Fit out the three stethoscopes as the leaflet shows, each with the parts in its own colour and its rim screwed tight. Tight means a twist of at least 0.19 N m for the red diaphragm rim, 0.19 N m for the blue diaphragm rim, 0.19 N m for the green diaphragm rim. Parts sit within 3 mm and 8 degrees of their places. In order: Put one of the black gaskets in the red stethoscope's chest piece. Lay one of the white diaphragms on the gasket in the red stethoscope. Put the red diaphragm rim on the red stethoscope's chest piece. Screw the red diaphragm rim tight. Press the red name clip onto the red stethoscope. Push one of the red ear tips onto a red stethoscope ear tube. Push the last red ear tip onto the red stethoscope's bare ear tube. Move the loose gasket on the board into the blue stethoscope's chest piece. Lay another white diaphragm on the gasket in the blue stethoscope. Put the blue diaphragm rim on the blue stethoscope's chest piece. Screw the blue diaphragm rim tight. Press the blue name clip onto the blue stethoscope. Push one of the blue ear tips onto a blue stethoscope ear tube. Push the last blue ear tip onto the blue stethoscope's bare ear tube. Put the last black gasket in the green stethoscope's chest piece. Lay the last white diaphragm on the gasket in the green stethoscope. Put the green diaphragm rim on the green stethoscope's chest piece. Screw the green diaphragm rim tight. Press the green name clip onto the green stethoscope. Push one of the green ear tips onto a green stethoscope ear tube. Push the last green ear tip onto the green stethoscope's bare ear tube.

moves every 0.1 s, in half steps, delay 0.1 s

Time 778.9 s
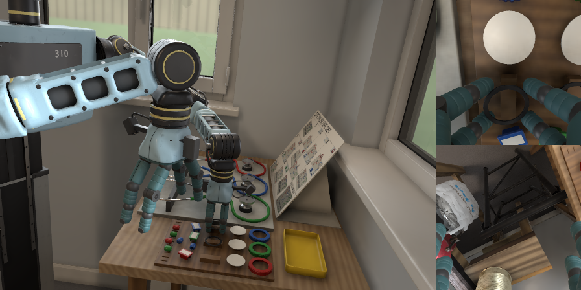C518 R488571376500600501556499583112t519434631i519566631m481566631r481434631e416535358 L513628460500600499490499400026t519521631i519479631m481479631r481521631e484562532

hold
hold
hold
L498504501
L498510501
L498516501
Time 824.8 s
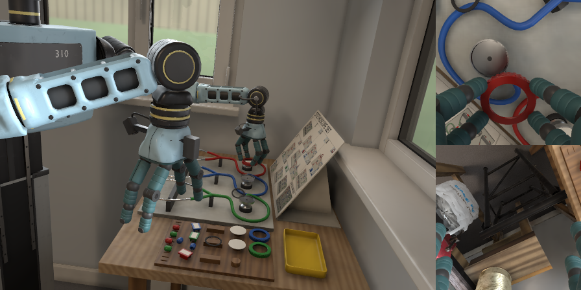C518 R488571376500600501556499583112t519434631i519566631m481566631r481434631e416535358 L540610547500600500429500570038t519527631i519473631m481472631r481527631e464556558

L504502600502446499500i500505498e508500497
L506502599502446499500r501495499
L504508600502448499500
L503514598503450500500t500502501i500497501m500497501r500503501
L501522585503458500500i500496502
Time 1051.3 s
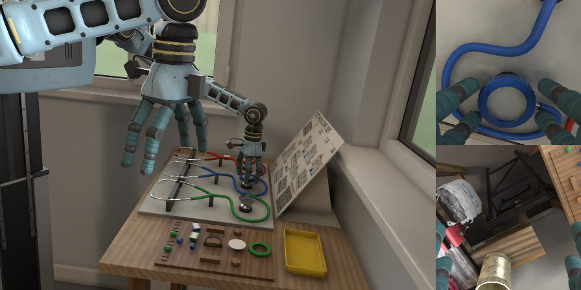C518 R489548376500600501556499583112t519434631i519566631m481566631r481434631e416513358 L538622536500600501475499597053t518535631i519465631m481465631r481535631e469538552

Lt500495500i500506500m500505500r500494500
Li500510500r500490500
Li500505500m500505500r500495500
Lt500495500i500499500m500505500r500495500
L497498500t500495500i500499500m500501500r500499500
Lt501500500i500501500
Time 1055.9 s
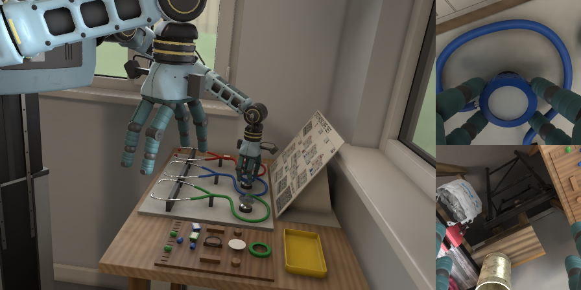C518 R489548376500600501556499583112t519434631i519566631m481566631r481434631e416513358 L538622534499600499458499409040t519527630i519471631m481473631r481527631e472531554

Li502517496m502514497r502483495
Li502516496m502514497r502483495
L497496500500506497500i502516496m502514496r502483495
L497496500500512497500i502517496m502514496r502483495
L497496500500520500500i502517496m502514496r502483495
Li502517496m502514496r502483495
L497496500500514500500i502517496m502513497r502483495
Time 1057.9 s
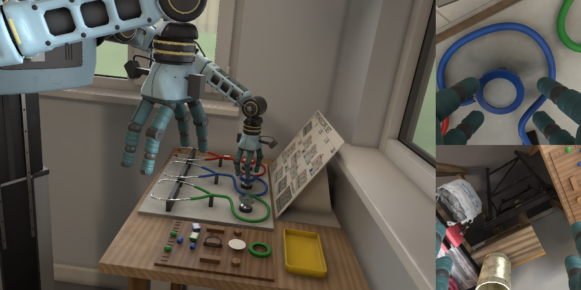C518 R489548376500600501556499583112t519434631i519566631m481566631r481434631e416513358 L537616531502600498447500415053t519534631i519465631m481467631r481533631e472523557

L432486379485540486500
L429490374482540485500
L430492373482540485500
L432490375482540485500
L433492376482540485500
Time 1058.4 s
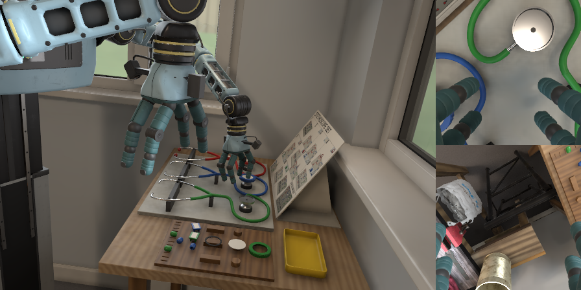C518 R489548376500600501556499583112t519434631i519566631m481566631r481434631e416513358 L526613508510599488427499432053t519535631i519465631m481465631r481534631e473515559

L434494375482538488500
L433502376483536490500
L434510378483534490500
L434512378481532491500
L434516378483532493500
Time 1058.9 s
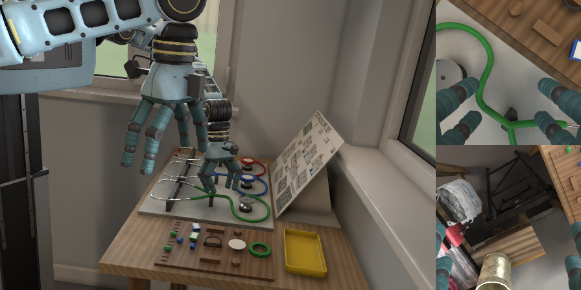C518 R489548376500600501556499583112t519434631i519566631m481566631r481434631e416513358 L513613484513596475412500452053t519535631i519465631m481465631r481534631e471524558

L436518377483530493500
L441526380485528493500
L455536405489522495500e482586449
L470540433493516497500
L484532463
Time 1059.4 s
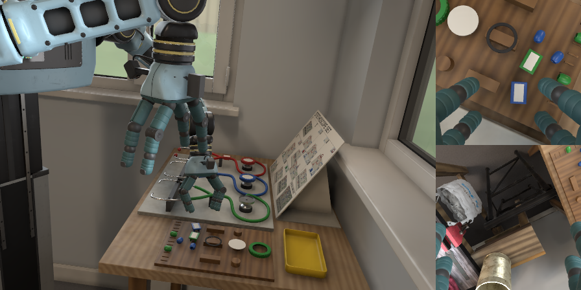C518 R489548376500600501556499583112t519434631i519566631m481566631r481434631e416513358 L501617461511592463404500471054t519535631i519465631m481465631r481534631e468543550

hold
hold
hold
hold
hold
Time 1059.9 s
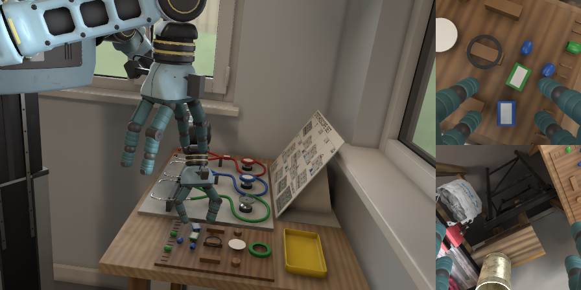C518 R489548376500600501556499583112t519434631i519566631m481566631r481434631e416513358 L500621456510592461403500474054t519535631i519465631m481465631r481534631e466548546

hold
hold
L500500500
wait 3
L500508500t500494500i500506500m500506500r500494500
L500516500499498498500t500499500i500502500m500502500r500498500
L500524500t500495500i500508499m500508499r500492499
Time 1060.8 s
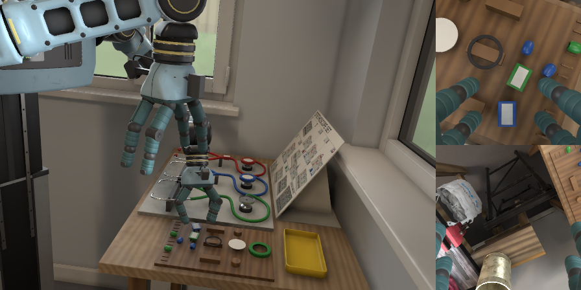C518 R489548376500600501556499583112t519434631i519566631m481566631r481434631e416513358 L500622456510592461403500474052t519534631i519466631m481466631r481534631e466548546

L500524500t500495500i500505500m500505500r500495500
L498522501t500495500i500505500
L500520500t500496500i500504500m500504500r500496500
Lt500496500i500504500m500503501r500496500
Lt500496500
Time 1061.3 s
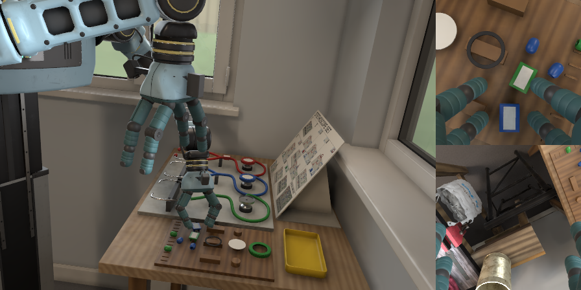C518 R488548376500600501556499583112t519434631i519566631m481566631r481434631e416513358 L501625456512591461404501473038t519527631i519473631m481473630r481527631e466549545

hold
hold
Li500501500m500502501
Lt500499500i500503500m500500502r500498500
L493514500t500495499i500509498m500507500r500491498
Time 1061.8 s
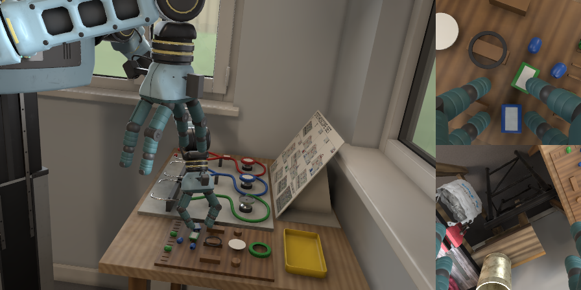C518 R488548376500600501556499583112t519434631i519566631m481566631r481434631e416513358 L501625456513591462404503473031t519523631i519476631m481474629r481524631e466550545

L493504500t500491497i500515495m500513498r500485495
L493494500t500490497i500515495m500515497r500485495
L493492500t500504502i500494502m500503503r500506502
Lm500496503r500512504
hold
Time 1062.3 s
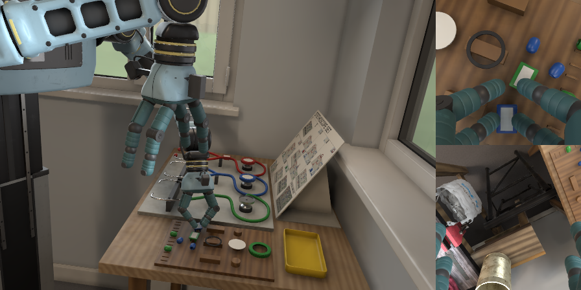C518 R489548376500600501556499583112t519434631i519566631m481566631r481434631e416513358 L501625456511591461404501473015t519518630i519486629m481483629r481514629e466549545

Lt500503500r500506501
hold
hold
L499500508t500499500i500502500m500501500r500499500
L497500517500502500500t500496499i500507498m500507498r500494499
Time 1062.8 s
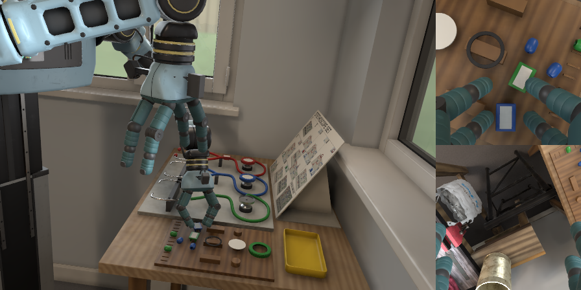C518 R489548376500600501556499583112t519434631i519566631m481566631r481434631e416513358 L500625456511591461404500473029t519523631i519478631m481478631r481523631e466549546

L497504517t499500500i500501500m500501500r500500501
L496506512t500497499i500505498m500506498r500495499
Lt500501501i500497501m500498501r500501501
hold
Li500497501
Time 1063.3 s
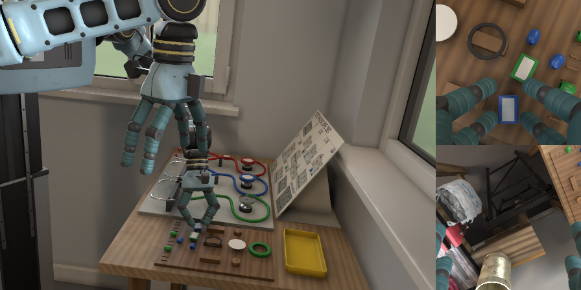C518 R488548376500600501556499583112t519434631i519566631m481566631r481434631e416513358 L500625458510591461403500474024t519521631i519481630m481481630r481520631e466547547

Lr500501500
hold
Lm500499500
L497500500
L499502498
L499506498
L497506500
L497506500
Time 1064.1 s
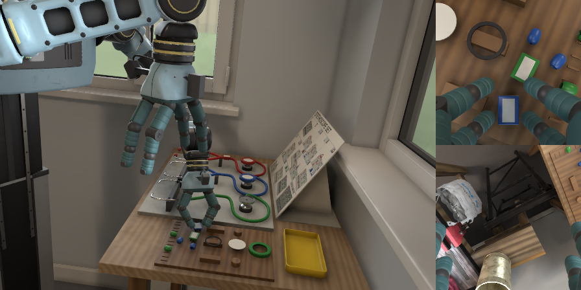C518 R489548376500600501556499583112t519434631i519566631m481566631r481434631e416513358 L500626458510591461403500474027t519522631i519479631m481479631r481521631e466548547

L497504500
hold
hold
hold
Lt500495500i500504500m500504500r500496500
Lt500496499i500505499m500505499r500495499
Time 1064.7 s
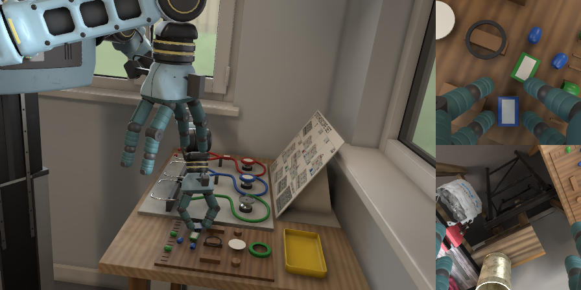C518 R489548376500600501556499583112t519434631i519566631m481566631r481434631e416513358 L500627458510591461403500474026t519522631i519479631m481479631r481521631e465548547

Li500505499m500505499
Lt500497499i500505499m500505499r500495499
hold
Lm500504499
hold
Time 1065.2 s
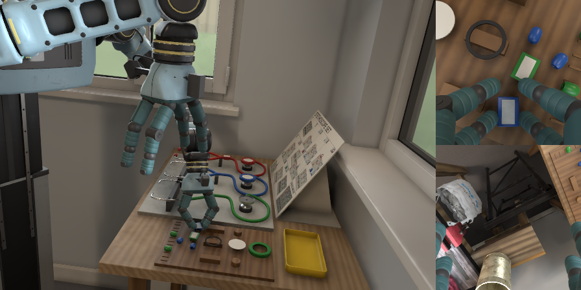C518 R489548376500600501556499583112t519434631i519566631m481566631r481434631e416513358 L500627458510591461403500474014t519516630i519486630m481482631r481518631e465548547

Lt500501501i500497501m500501500r500499500
hold
hold
hold
L497494500
L497486500r500498500
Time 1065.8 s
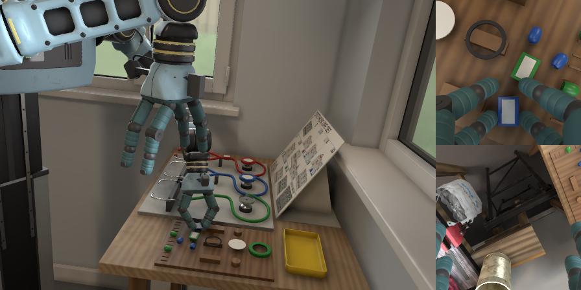C518 R489548376500600501556499583112t519434631i519566631m481566631r481434631e416513358 L500627458510591461403500474018t519517631i519483631m481482631r481518631e465548547

L497478500m500502500
L497474500
L497480500
Lm500503499r500497499
hold
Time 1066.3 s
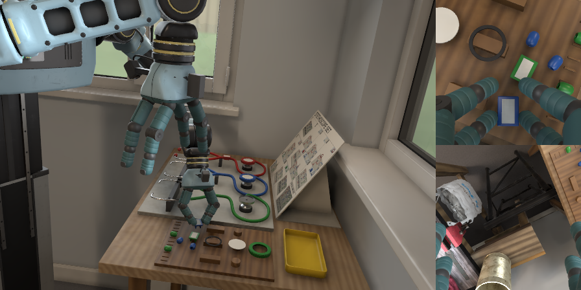C518 R489548376500600501556499583112t519434631i519566631m481566631r481434631e416513358 L500624458510591461403500474018t519517631i519483631m481482632r481518632e466547548

hold
Lm500503499
hold
L497494502500498500500r500497499
L500478514500492500500
L503458532500484500500
L507442556500472500500
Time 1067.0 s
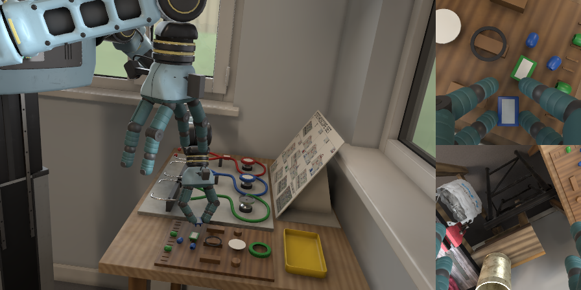C518 R489548376500600501556499583112t519434631i519566631m481566631r481434631e416513358 L500622459511591461404500473018t519517631i519483631m481482631r481518631e466546548

L514436576500462500500m500504499
L520450591500456500500r500496499
L522468602500452500500
L524484608500450500500
L523492609502450499500
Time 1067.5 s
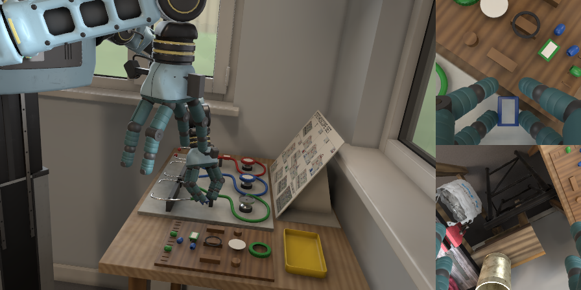C518 R488548377500600501556499583112t519434631i519566631m481566631r481434631e416513358 L504613473520591464413500451018t519517631i519483631m481482631r481518631e467529559

L519494604500450500500m500504498
L517494601501450502500
L516496603501450502500r500496498
L518496609501448502500
L520496613500448500500
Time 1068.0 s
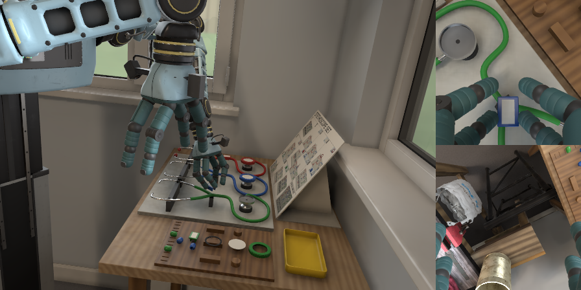C518 R489548376500600501556499583112t519434631i519566631m481566631r481434631e416513358 L510612494531591473435500424018t519517631i519483631m481483631r481517631e476502557

L522496614500448500500m500504499e484464509
L523498613500448500500r500496499
L525502612502448499500e477486516
L526508614502450499500
L526512611502452499500
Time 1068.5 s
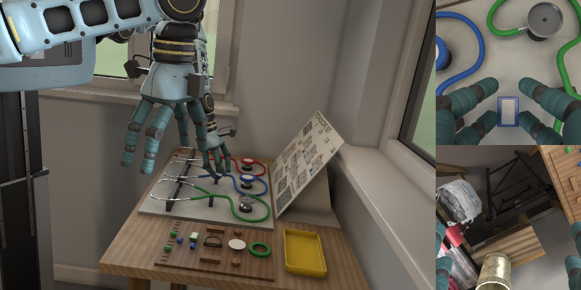C518 R488548377500600501556499583112t519434631i519566631m481566631r481434631e416512358 L516612517538591485464499407018t519517631i519483631m481483631r481517631e473494558

L522516597503462500500e484510511
L515518577503472500500
L507514549500482500500
Lm500505500
hold
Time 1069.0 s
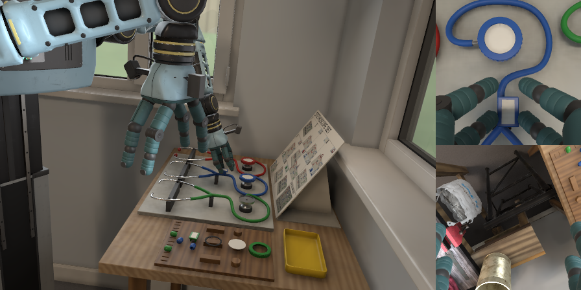C518 R489548377500600501556499583112t519434631i519566631m481566631r481434631e416513358 L521615535540592495488500401018t519517631i519483631m481483631r481517631e470495560

L497500502502500499500r500495500
hold
hold
hold
L496502501m500505498r500495498
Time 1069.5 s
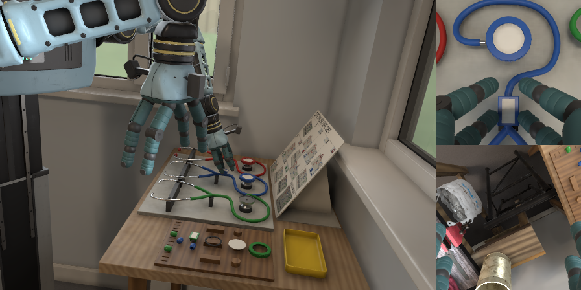C518 R489548376500600501556499583112t519434631i519566631m481566631r481434631e416513358 L521616536540591496490500401018t519517631i519483631m481483632r481517632e470495560

L493506500500498500500
L491508501
L491510501r500495498
L494510502m500505498
L496510501r500495498
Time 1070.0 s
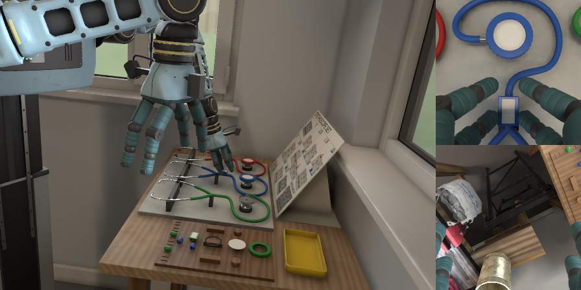C518 R489548376500600501556499583112t519434631i519566631m481566631r481434631e416513358 L520617536540592496490500400018t519517631i519483631m481483632r481517632e470497561

L496508501
L496506501m500504498
hold
Lm500504498r500494498
hold
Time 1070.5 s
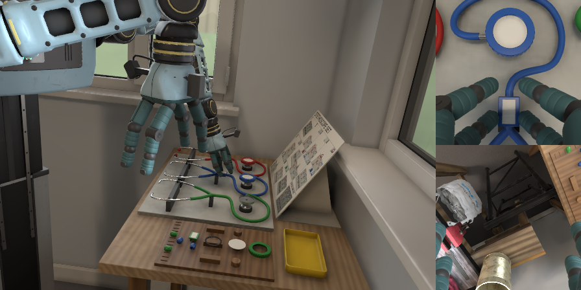C518 R489548376500600501556499583112t519434631i519566631m481566631r481434631e416513358 L520619536540591496490500400018t519517631i519483631m481483631r481518631e470498561

hold
L500498500
L503498500
Lr500494498
hold
L500498500
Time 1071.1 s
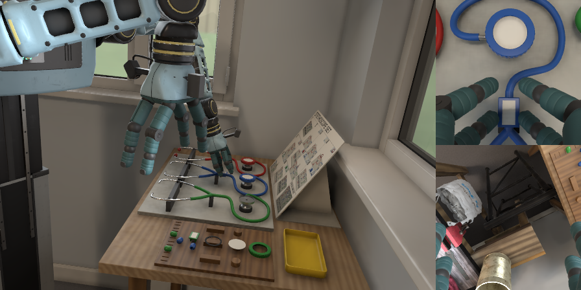C518 R488548376500600501556499583112t519434631i519566631m481566631r481434631e416513358 L520619536540592496490500400018t519517631i519483631m481483630r481518631e470498561

Lm500503499
hold
Lr500493498
Lt500505500i500495500m500498500r500499499
Lm500497500
Lm500497500r500500499
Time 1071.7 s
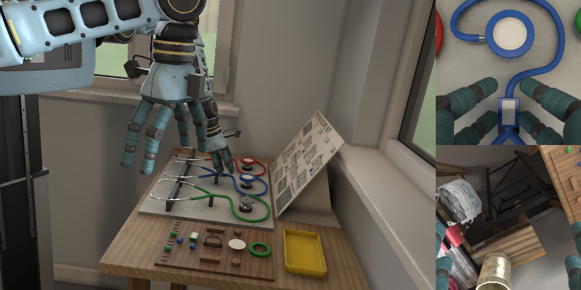C518 R488548376500600501556499583112t519434631i519566631m481566631r481434631e416513358 L520619536540592496490500400022t519519631i519481631m481482631r481518631e470498561

Lm500497500r500501499
L497498500
L499490498r500502500
L502482499
L503476498r500502501
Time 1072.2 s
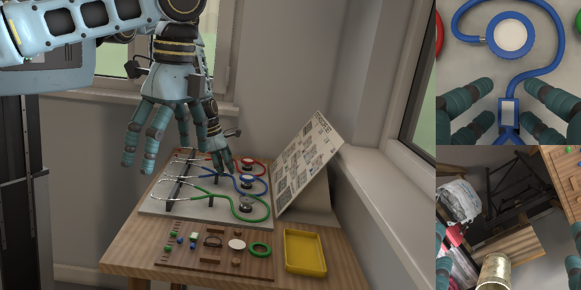C518 R489548377500600501556499583112t519434631i519566631m481566631r481434631e416513358 L521618536540591496490500400028t519522631i519478631m481479631r481519630e470498561

L506476498r500502501
L506482498
hold
hold
hold
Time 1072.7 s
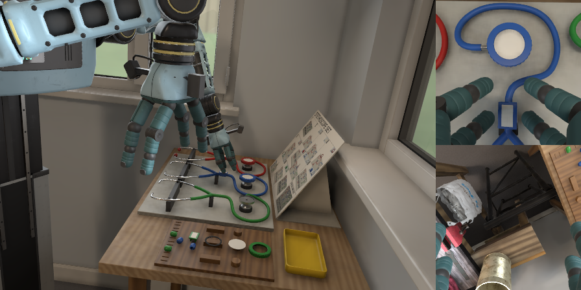C518 R489548376500600501556499583112t519434631i519566631m481566631r481434631e416513358 L522615536540592496490500400028t519522631i519478631m481479631r481521631e470495560

hold
Lt500495500i500505500m500504500r500495500
hold
L496500501t500495500i500505500
Lt500495500i500505500m500504500r500495500
Lt500495500i500505500m500504500r500495500
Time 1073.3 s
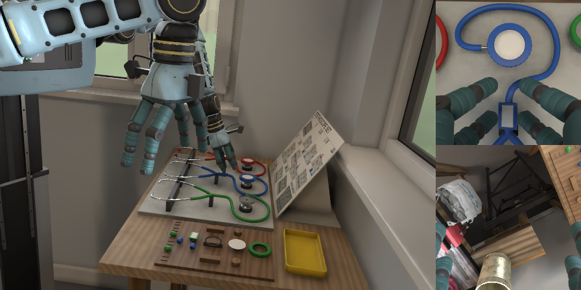C518 R489548376500600501556499583112t519434631i519566631m481566631r481434631e416513358 L522615536540591496490500400018t519517631i519483631m481482631r481517631e470495560

Lt500495500i500505500m500504500
Lt500495500i500505500m500504500r500495500
Li500504500m500504500r500496500
Li500503500m500504500
Lm500501500
